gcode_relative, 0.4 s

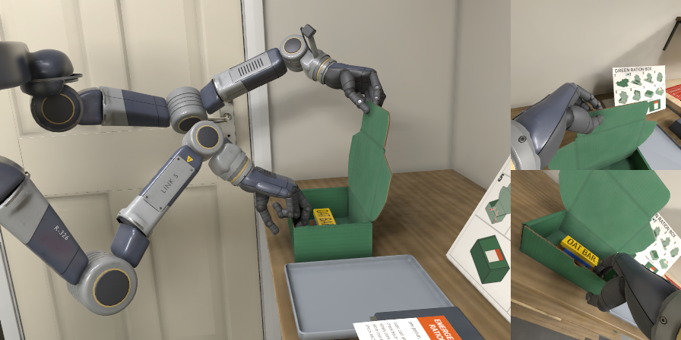R 555 33 878, 17 0 -98, 98 -4 17, 31, tips 15 24 124, 24 70 125, 6 70 125, -10 40 66, -21 39 60. L 752 134 1086, 10 -71 -69, -98 4 -18, 0, tips 16 -40 123, 24 -55 125, 2 -50 124, -10 -40 63, -21 -39 57. Base. Camera 472 -860 1247, 3 96 -27, 100 -5 -6

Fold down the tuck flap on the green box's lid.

T1 G91 G1 X0.3 Y-0.3 Z-0.2 A0.0 B0.0 C0.0 S30.9
T2 G91 G1 X-13.4 Y1.2 Z-0.1 A-0.1 B-2.1 C0.0 S0.1
T2 M100 (thumb) -1.6 4.1 3.4
T2 M100 (index) 0.2 -2.0 1.9
T2 M100 (middle) -0.2 -2.5 2.4
T2 M100 (ring) 0.1 0.0 -4.5
T2 M100 (little) 0.6 -0.4 -2.5
